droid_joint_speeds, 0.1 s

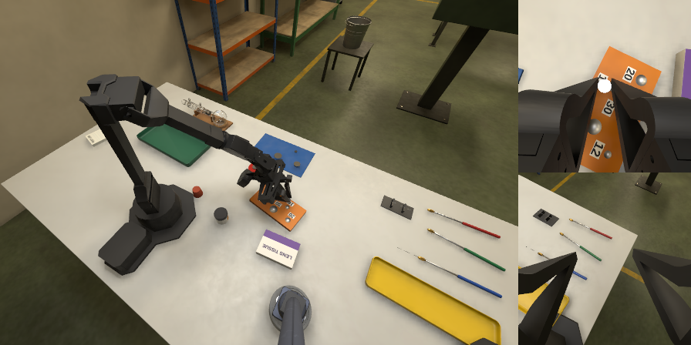R joints -43 -42 138 45 67 95, 302 -516 222, 69 25 -69, 45 -89 13, 66. L joints 50 5 128 44 23 114, 274 127 47, 10 -54 -84, -98 -18 0, 15. Camera -94 35 661, 54 28 -79, 47 -89 0

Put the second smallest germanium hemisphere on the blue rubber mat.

[0.00, 0.00, 0.00, 0.00, 0.00, 0.00, 0.00, -0.51, -0.01, -0.13, -0.16, 0.16, 0.09, 0.79]
